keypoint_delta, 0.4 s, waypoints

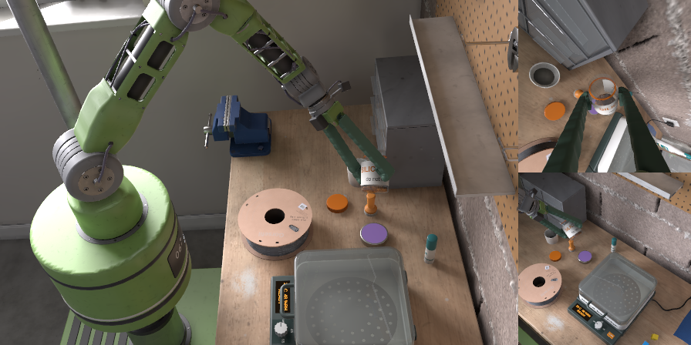R 161 1131 1049, 53 77 -36, 57 -64 -52, 71. Camera 1290, -9 72 69, 99 12 0

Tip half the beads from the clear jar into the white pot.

R488509536474492450494499494
